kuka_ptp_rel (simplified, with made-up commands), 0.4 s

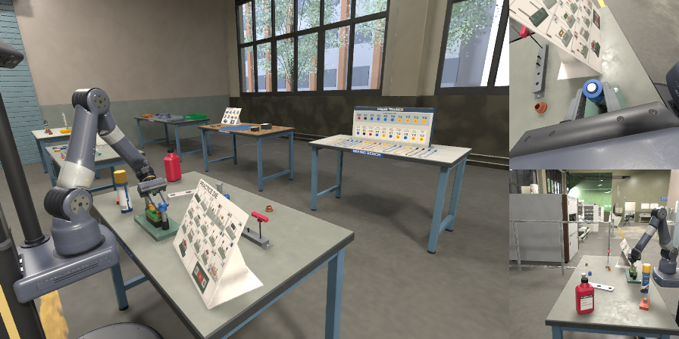R joints -24 30 114 -49 72 -34, 363 -41 129, 0 -79 -61, -100 0 0, 33. Torso joints 471. Base. Camera -31 -1090 580, 63 72 -29, 75 -67 -4

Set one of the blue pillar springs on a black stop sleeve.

PTP_REL {A1 -0.01, A2 6.95, A3 0.27, A4 -2.12, A5 -4.60, A6 5.96}
GRIP(25.2)
